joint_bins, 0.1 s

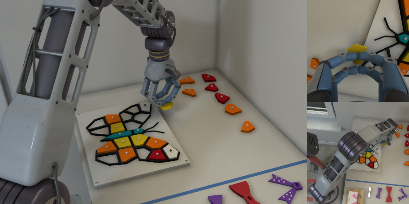R joints -48 35 94 0 51 -150, 709 446 847, 0 0 -100, -95 -32 0, 0, tips 18 -8 130, 18 7 131, -18 5 130, -18 -7 130. Torso joints 298. Base. Camera 411 -519 1468, 23 82 -52, 95 -30 -5

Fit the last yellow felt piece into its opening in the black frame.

122 121 142 128 121 135 0 128 128 128 128 128 128 128 128 128 128 128 128 128 128 128 128
